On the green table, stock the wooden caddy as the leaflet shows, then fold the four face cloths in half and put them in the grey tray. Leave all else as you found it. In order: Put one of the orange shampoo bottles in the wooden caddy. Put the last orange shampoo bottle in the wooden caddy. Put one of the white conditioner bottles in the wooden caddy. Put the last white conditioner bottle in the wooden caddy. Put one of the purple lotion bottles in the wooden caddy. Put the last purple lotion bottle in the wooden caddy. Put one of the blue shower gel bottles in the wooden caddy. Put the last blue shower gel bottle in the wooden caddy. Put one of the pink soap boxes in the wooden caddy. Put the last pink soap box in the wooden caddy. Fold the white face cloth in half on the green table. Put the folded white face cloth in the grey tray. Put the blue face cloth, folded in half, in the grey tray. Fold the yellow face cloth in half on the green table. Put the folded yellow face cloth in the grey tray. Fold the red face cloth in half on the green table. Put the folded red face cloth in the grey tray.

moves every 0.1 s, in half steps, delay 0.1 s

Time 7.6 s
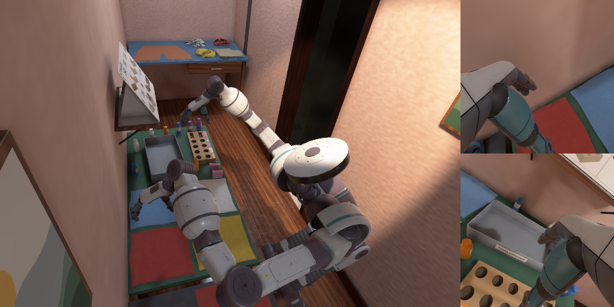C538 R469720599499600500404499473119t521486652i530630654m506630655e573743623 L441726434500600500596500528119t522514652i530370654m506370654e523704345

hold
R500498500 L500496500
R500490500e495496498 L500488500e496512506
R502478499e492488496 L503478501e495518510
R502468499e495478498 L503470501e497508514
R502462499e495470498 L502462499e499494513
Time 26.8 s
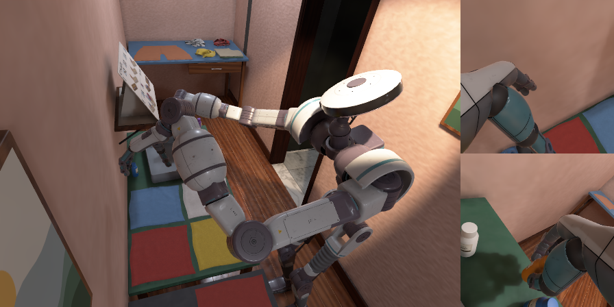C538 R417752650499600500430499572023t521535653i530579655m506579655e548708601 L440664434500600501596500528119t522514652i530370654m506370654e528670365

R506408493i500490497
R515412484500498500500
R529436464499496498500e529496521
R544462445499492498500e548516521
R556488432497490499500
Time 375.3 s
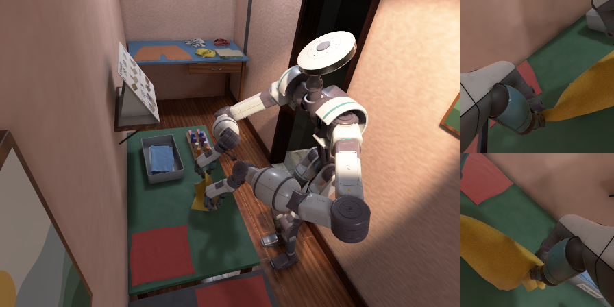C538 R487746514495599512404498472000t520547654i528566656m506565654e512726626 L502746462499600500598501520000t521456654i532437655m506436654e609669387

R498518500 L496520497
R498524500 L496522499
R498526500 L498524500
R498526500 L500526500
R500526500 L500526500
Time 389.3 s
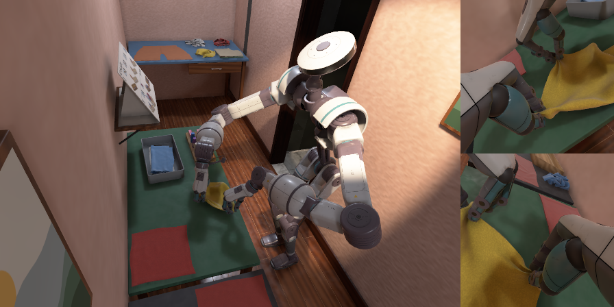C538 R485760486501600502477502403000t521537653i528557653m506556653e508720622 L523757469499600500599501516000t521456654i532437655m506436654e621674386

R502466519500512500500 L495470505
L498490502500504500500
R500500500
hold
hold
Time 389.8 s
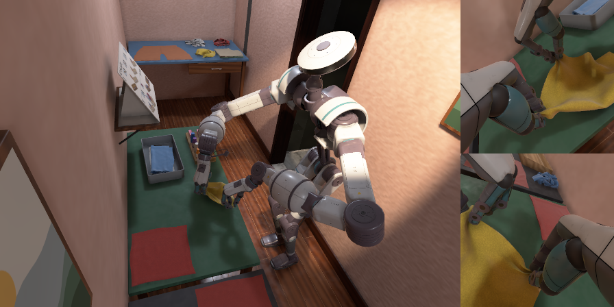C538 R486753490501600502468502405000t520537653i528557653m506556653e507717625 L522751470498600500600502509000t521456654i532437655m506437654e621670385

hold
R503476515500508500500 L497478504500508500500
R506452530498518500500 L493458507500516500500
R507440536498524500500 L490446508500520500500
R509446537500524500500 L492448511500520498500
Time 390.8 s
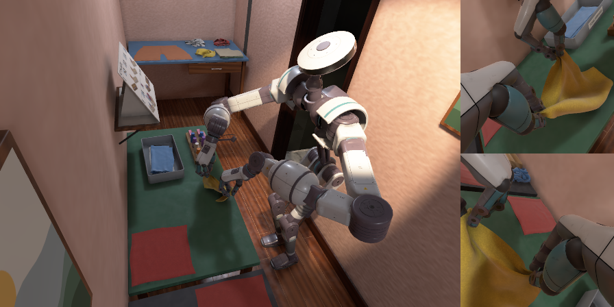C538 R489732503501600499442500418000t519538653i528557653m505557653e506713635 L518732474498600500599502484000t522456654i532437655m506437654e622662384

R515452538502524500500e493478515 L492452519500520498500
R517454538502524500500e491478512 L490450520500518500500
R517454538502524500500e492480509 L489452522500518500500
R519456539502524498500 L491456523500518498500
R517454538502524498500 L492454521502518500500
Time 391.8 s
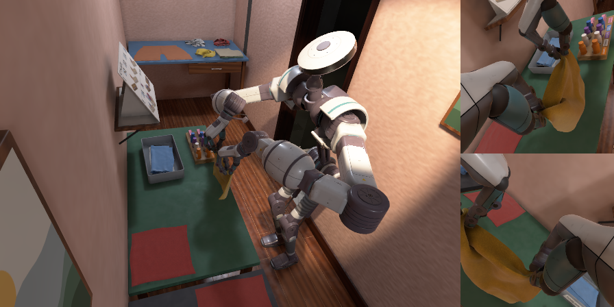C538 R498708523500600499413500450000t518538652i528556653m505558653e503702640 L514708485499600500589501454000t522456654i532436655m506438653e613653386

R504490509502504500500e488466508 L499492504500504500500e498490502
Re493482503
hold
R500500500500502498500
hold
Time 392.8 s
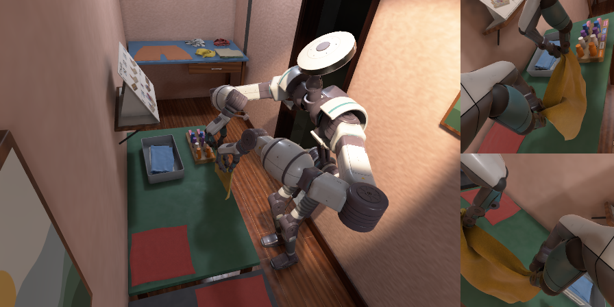C538 R498706525501600500412500453000t518538652i528556653m505558653e501698641 L514707486499600500588501452000t522456654i532436655m506438653e613652386

hold
hold
hold
hold
hold
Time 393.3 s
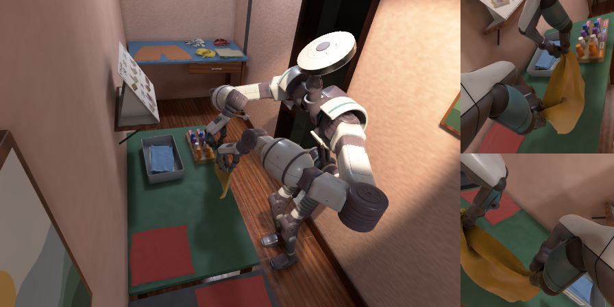C538 R498706525501600500412500453000t518538652i528556653m505558653e501698642 L514707486499600500588501452000t522456654i532436655m506438653e613652386

hold
hold
hold
hold
hold
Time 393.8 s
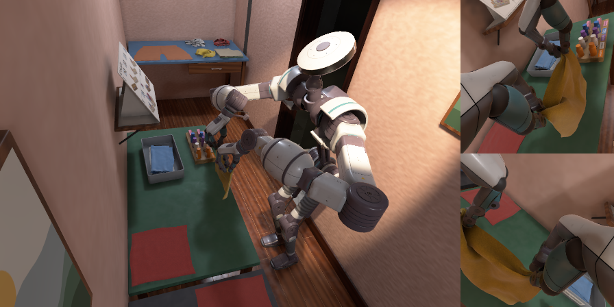C538 R498706525501600500412500453000t518538652i528556653m505558653e501698642 L514707486499600500588501452000t522456654i532436655m506438653e613652386

hold
hold
hold
hold
hold
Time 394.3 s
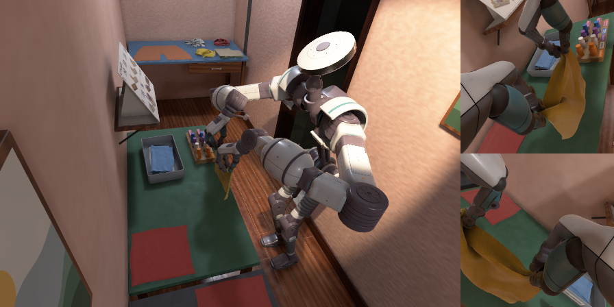C538 R498706525501600500412500453000t518538652i528556653m505558653e501698642 L514707486499600500588501452000t522456654i532436655m506438653e613652386

hold
hold
hold
hold
hold
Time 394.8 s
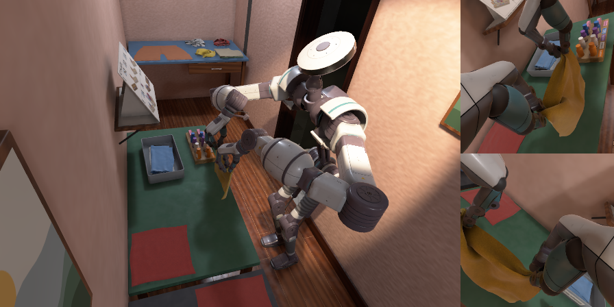C538 R498706525501600500412500453000t518538652i528556653m505558653e501698642 L514707486499600500588501452000t522456654i532436655m506438653e613652386

hold
hold
hold
hold
hold
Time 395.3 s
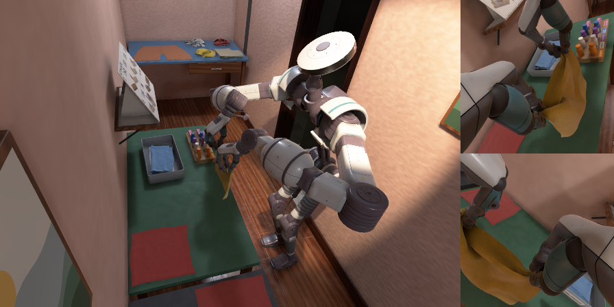C538 R498706525501600500412500453000t518538652i528556653m505558653e501698642 L514707486499600500588501452000t522456654i532436655m506438653e613652386

hold
hold
hold
hold
hold
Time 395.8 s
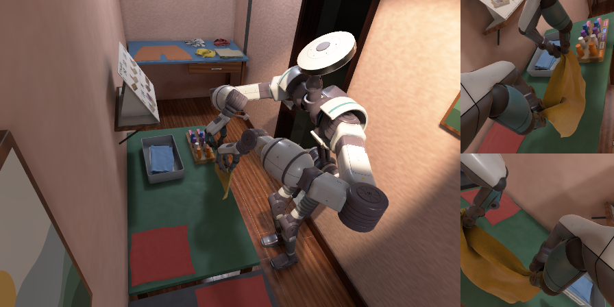C538 R498706525501600500412500453000t518538652i528556653m505558653e501698642 L514707486499600500588501452000t522456654i532436655m506438653e613652386

hold
hold
hold
hold
hold
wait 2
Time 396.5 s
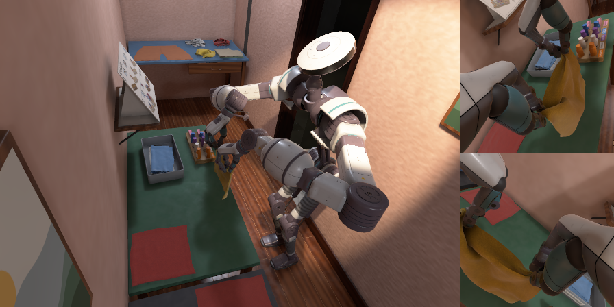C538 R498706525501600500412500453000t518538652i528556653m505558653e501698642 L514707486499600500588501452000t522456654i532437655m506438653e613652386

hold
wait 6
R500506500 L498504500
R498512500500502500500 L496512499500502500500
R496524501 L492524498
R494536501500504500500 L489534496500504500500
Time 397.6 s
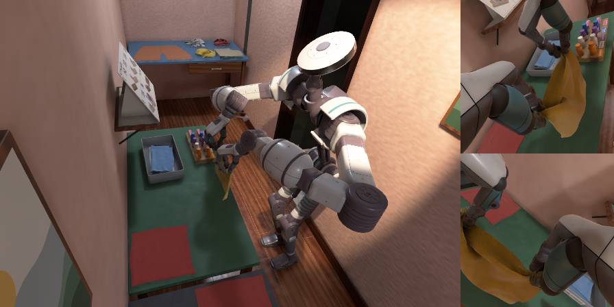C538 R498708525500600500411500454000t518538652i528556653m505558653e501698642 L513708485499600500587501451000t523456654i532437655m506438653e612653386

R486546499 L481546494500506500500
R478550498500504500500 L473552494500506500500
R469552494500504500500 L465550491500504500500e476514507
R461548490500504500500 L459546490500504500500e474510507
R457542489 L453542488500506500500e472510507
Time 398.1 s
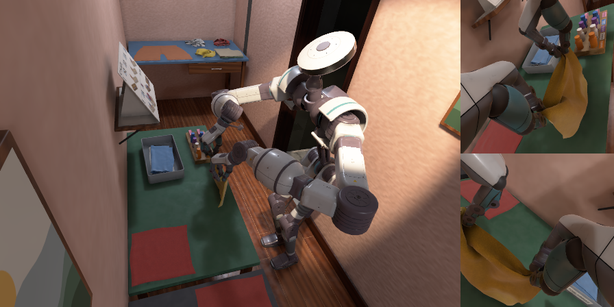C538 R492721524501600500410501457000t518538652i528556653m505558653e505704644 L506721483499600500585501448000t523456654i532436655m506438653e608657387

R455542489498502502500 L453542488500506500500
R453540488498502502500 L452538486500504502500
R453540488500504502500e504508499 L452538486500504502500
R453540488 L452540486500506500500
R453538488 L451538488
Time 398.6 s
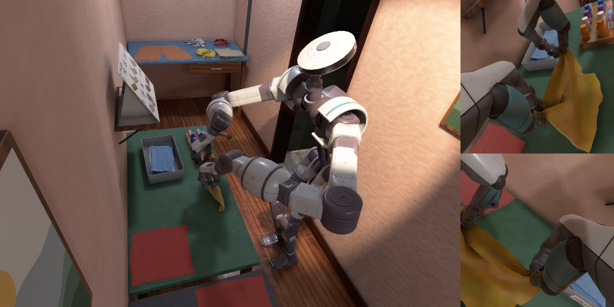C538 R480732521501600500409501459000t518538652i528556653m505558653e506707644 L493732480499600500583501444000t523456654i532436655m506438653e600661389

R453542488498502500500 L453542488500504502500
R453540488498504500500 L451540488500506502500
R453538488 L452538486500506502500
R454538486500502502500 L454540486e469512514
R456540487500502502500e499508487 L454540486500504500500
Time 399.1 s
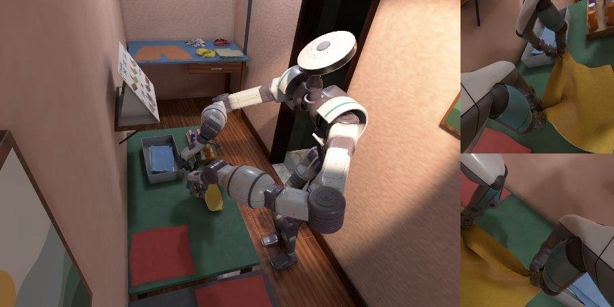C538 R467743518501600500408501461000t518538652i528556652m505558653e507711641 L480743476499600500580501440000t523456654i532436655m506438653e591666393

R455542489498504502500e500508488 L454540486500506500500
R453540488498504502500e501510486 L452540486500506502500
R455542489e502512482 L453542488500504502500
R456542487500502502500e500512482 L453540488500504500500
R455540489500504502500e500510480 L454538486500504500500
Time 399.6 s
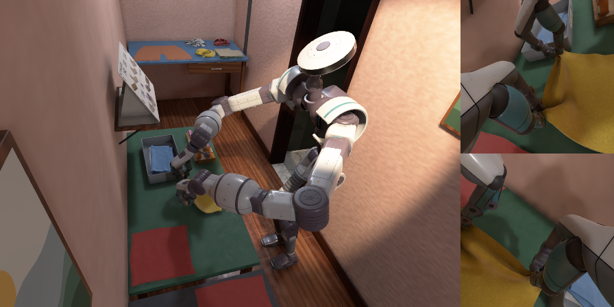C538 R455755514501600500407501463000t518538652i528556652m505558653e507713636 L467754473499600500577501437000t523456654i532436655m506438653e581670398

R455540489 L456542487500504502500
R458538487498502502500 L456540487500506502500
R464536488498504502500 L463538490
R467530491 L467532491500504502500
R475524493500502502500 L473524492500506502500
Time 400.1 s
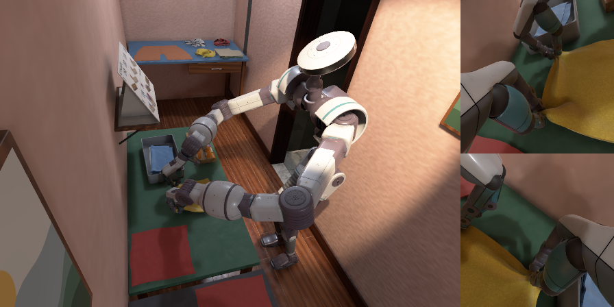C538 R444765511501600500406501466000t518538652i528556652m505558653e507716630 L456764470499600501575501433000t523456654i532436655m506438653e573678405

R481520494500502502500 L481520494
R489512496500502500500 L489514496498502502500
R492506498500502500500 L492508498498502502500
hold
R500502500
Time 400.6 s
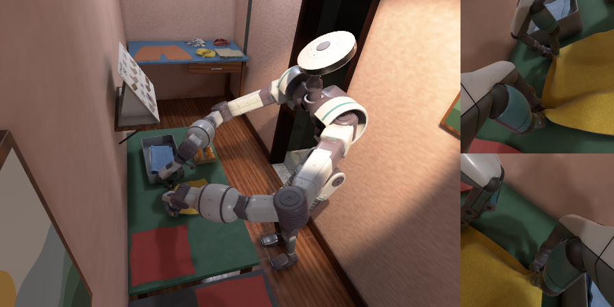C538 R440769510501600500405501467000t518538652i528556652m505558653e507718627 L451768468499600500572501431000t523456654i532436655m506438653e569682408

L500500500
hold
Rt506527491i501486493m501494496 Lt502467487i497521491
Rt505517495i501501500m501504499 Lt501480492i498505498m500497499
Rt504496500i502522503m500525503 Lt499506498i499485500m500483501
Rt503481501i502533502m500536501 Lt499525500i500473500m500468502
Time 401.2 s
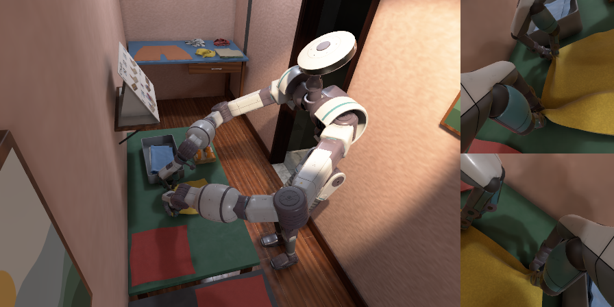C538 R440769510501600500405501467001t518540652i528560654m506562653e507718627 L451768468498600500572501431000t522454653i530433656m506435653e569682408

Rt502475502i501532501m500530501 Lt499530501i500470498m500474501
Rt501484501i500520499m501515499 Lt500520500i500480499m500483500
Rt501495500i500509499m500505500 Lt500506499m500493500
hold
Rm500501500
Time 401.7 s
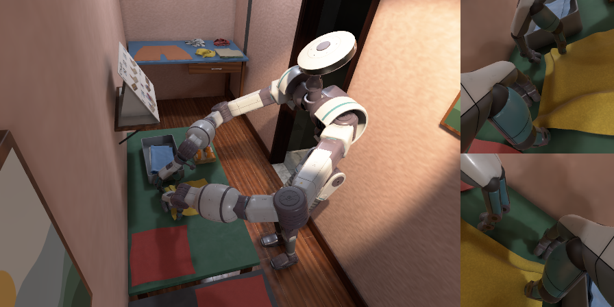C538 R440769510501600500405501467057t522518653i530596654m506597655e507718627 L451768468498600500572501431058t521481653i530403655m506403655e569682408

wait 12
L500494498
R500496500 L500488498
R498492500 L501474496
R498490500 L501466496502496498500e504476491
R498486500e493490503 L505466497502488498500
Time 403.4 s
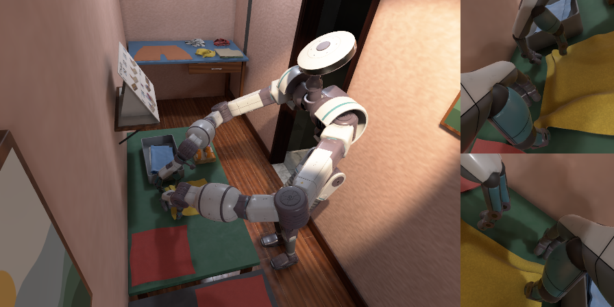C538 R440768510501600500405501467058t522518653i530597654m506597655e507717627 L451765468498600500572501431058t521481653i530403655m506403655e570681407

R498482500e493486503 L509474498500482500500
R500476502 L512482500500478500500
R504476503 L512488502500476500500
R509476506500498500500 L514496503500478500500
R515474507 L510494502500478500500
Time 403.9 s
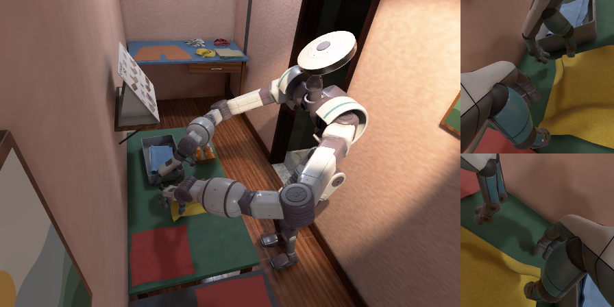C538 R440763510500600500405500467058t522518653i530597654m506597655e506715628 L454759468499600501583501444058t521481653i530403655m506403655e572674404

R520478510 L510494502500476500500
R524484513500498500500 L512494502498476500500
R528486514 L512494502498478502500
R530486512500498502500 L512494502500478502500
R528488512 L512494502500478500500
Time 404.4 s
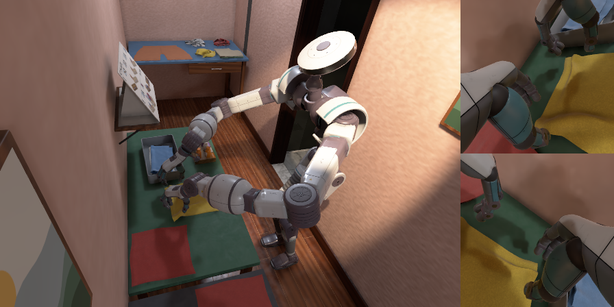C538 R445758513500600499406500466058t522518653i530597654m506597655e507714633 L457758468499600500593501463058t521481653i530403655m506403655e575672402

R528490512e502494521 L512494502500476500500e505500495
R530490512500498500500 L511496504500476500500
R530492512 L511496504500478500500
R530494512 L512494502500478500500
R531496510 L512494500498478500500
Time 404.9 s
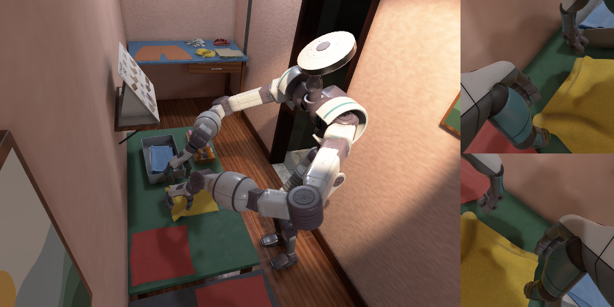C538 R453755517498600499407498465058t522518653i530597654m506597655e508714638 L460756469499600501599502484058t521481653i530403655m506403655e578673400

R531498508 L512494502498478500500
R531500508 L512494502500478500500
R529500510 L515496505500476500500
R527500508 L522496504500476500500e502502500
R525498507 L536494512498480500500e507496495
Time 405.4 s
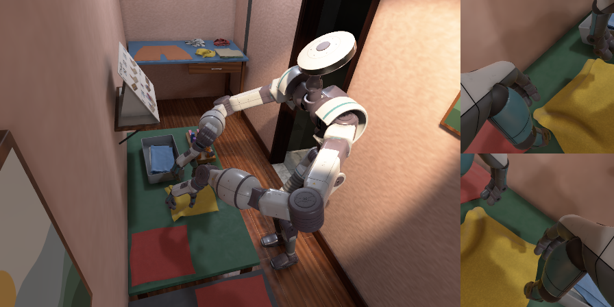C538 R462754519498600499406498465058t522518653i530597654m506597655e511715643 L464755470499600501600501508058t521481653i530403655m506403655e579675400

R524500505 L550494514498484500500
R519502506 L556498516500488500500
R516500503 L552498515
R512500502 L546502514
R509502504 L537502510
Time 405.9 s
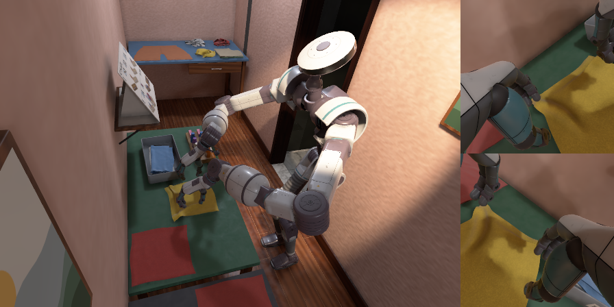C538 R468754521499600499407498465058t522518653i530597654m506597655e512716644 L476753473498600500598502520058t521481653i530403655m506403655e584676398

R505500503 L523500507
L513500505
Re496492501 Le498492500
R500500500
hold
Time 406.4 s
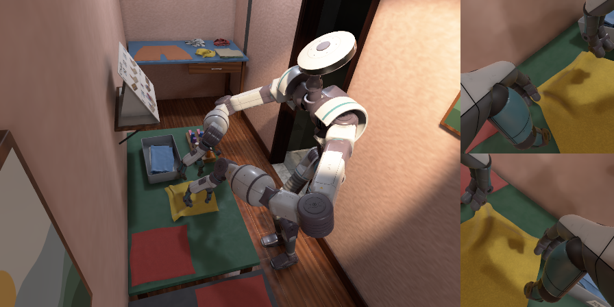C538 R469754521499600499406499465058t522518653i530597654m506597655e512716645 L482754475498600500598502519058t521481653i530403655m506403655e586676396

hold
R500502500500498500500 L500504502500498500500
R496506499 L498508502
R492516498500496500500 L495514505500496500500
R488522498500496500500 L491520506500494500500
